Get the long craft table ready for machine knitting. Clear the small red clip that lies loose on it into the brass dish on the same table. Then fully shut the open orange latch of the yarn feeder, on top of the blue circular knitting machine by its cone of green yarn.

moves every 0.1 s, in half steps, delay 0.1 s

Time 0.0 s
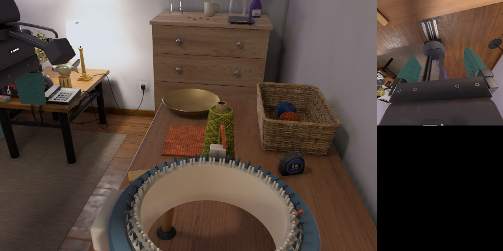C529 R436554351500600500488500401094e414505363

hold
B505500500
B517500500
B533500500
B546500501
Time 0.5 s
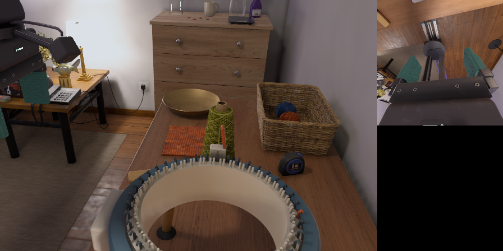C529 R439554351500600500488500401094e416505363

B554500501
B554500501
B548500501
B537499500
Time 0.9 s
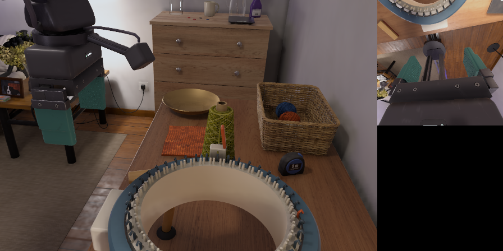C529 R462554348500600500488500401094e437505361

B520499500
hold
hold
hold
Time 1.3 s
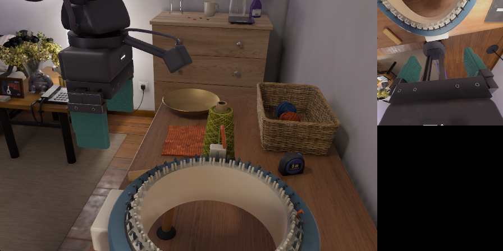C529 R470554347500600500488500401094e448505359

hold
hold
hold
hold
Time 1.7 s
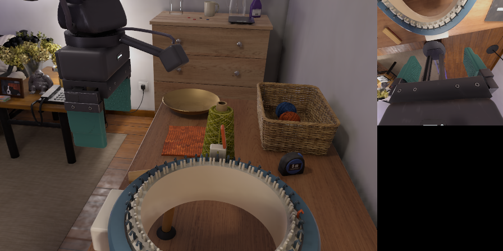C529 R469554347500600500488500401094e447505359

hold
R515500525500494500460
R528500553500486500460
R542500580500480500460
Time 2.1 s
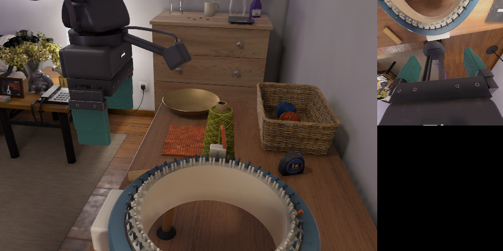C529 R471554350500600500491500400094e448505361

R547500590500476500500
R552500597500476500500
R552500599502474500460
R554500599502474500463
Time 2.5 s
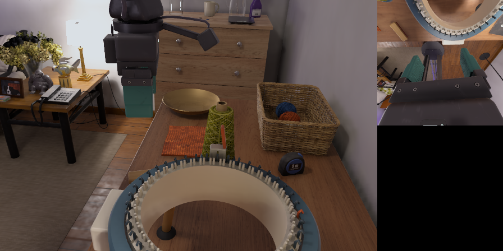C529 R480554368500600499507499400076e456505375

R554500599502474500500
R554500599500476500500
R552500599500476498500
R552500599502474498500
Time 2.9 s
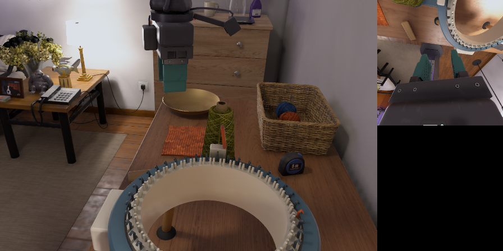C529 R491554388499600499524499403044e466505392

R554500599502474500500
R554500599502474500500
R554500599502474500500
R552500599502474500500
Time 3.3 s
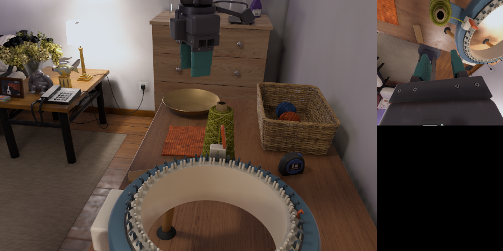C529 R502554408500600500541500409044e476505408

R554500599500474500500
R554500599500476500500
R554500599502476500500
R552500599502474498500
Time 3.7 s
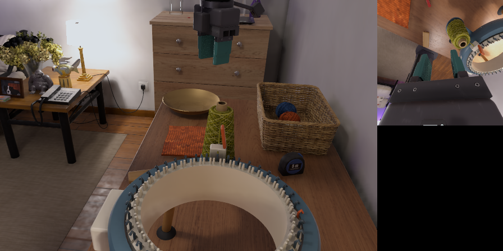C529 R512554428499600499557500418044e486505425

R552500595502474498500
R542500580500480500500
R532500557500486500500
R517500530
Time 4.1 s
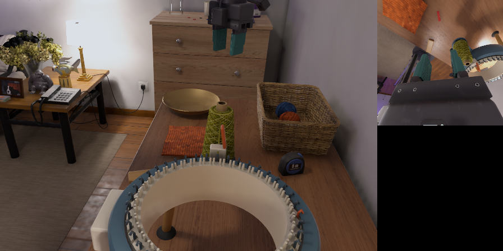C529 R522554446500600500569500428044e496505441

hold
hold
hold
hold
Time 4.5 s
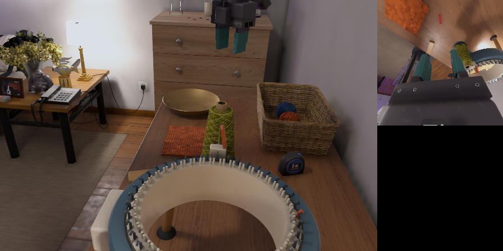C529 R523554449500600500570500429044e498505445

hold
R500504500
R500510500e500510500
R500520500e500520500
R500528500500498500500e500528500
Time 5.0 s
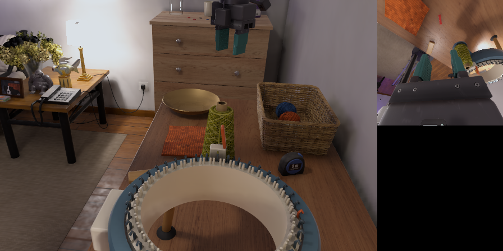C529 R523555449500600500570500429044e498506444

R500536500e500536500
R500542500e500540500
R500550500e500546500
R500556500e500548500
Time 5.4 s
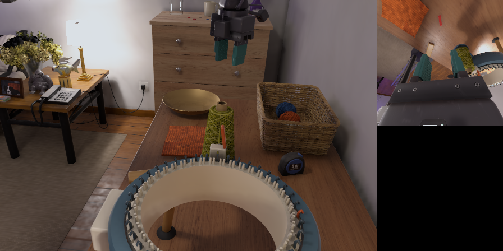C529 R523563449500600500571500429044e498513444

R500562500e500548500
R500560500e500548500
R500562500e500548500
R500560500e500548500
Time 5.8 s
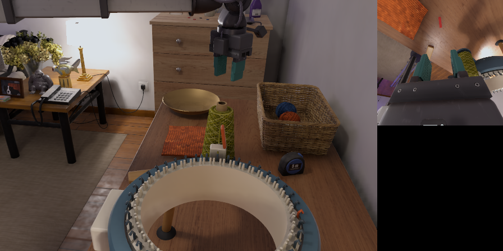C529 R523573449500600500571500429044e498523444

R500562500e500548500
R500562500e500548500
R500562500e500548500
R500562500e500548500
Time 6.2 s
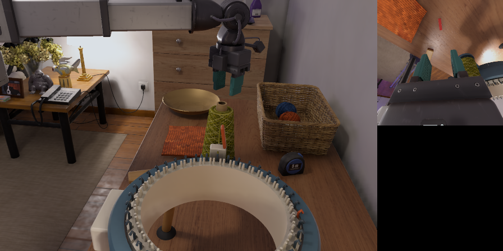C529 R523583449500600500571500429044e498533444

R500562500e500548500
R500562500e500548500
R500562500e500548500
R500560500e500548500
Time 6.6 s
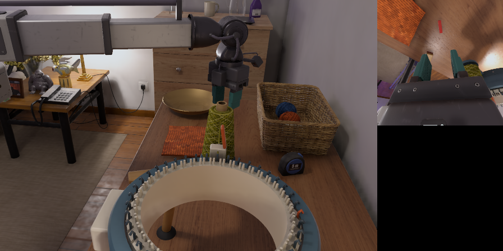C529 R523593449500600500571500429044e498543444

R500560500e500548500
R500560500e500548500
R500560500e500548500
R500560500e500548500
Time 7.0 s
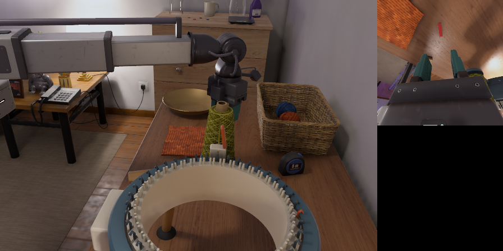C529 R523603449500600500571500429044e498553444

R500564500e500548500
R500562500e500548500
R500560500e500548500
R500560500e500548500
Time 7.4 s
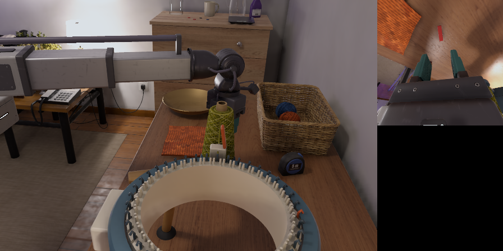C529 R523613449500600500571500429044e498563444

R500560500e500548500
R500562500e500548500
R500562500e500548500
R500562500e500548500
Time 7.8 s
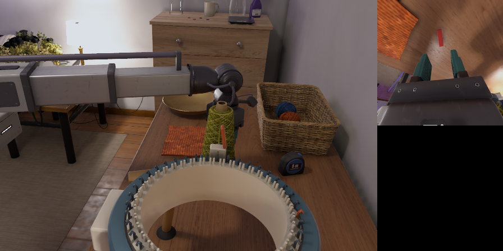C529 R523623449500600500571500429044e498573444

R500560500e500548500
R500558500e500548500
R500552500e500548500
R500544500e500544500
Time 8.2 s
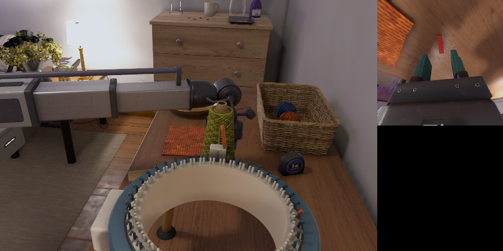C529 R523633448500600500571500429044e498583444

R500532500e500532500
R500520500e500520500
hold
hold
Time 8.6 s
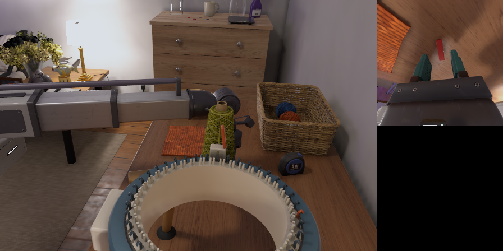C529 R523639449500600500571500429044e498590444

hold
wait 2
R500506500e500506500
R500520500e500520500
R500538500e500536500
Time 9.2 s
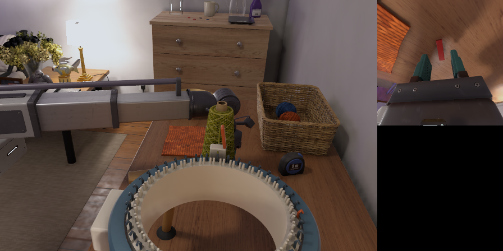C529 R523639448500600500571500429044e498590444

R500548500e500546500
R500544500e500544500
R500528500e500528500
hold
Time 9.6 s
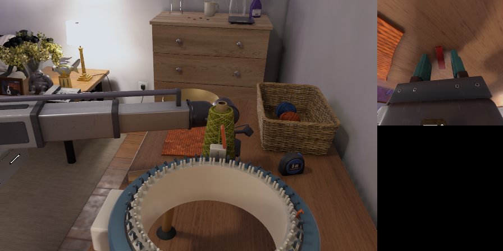C529 R523647449500600500571500429044e498598444

hold
hold
R500500500
hold
R500500500500500500465
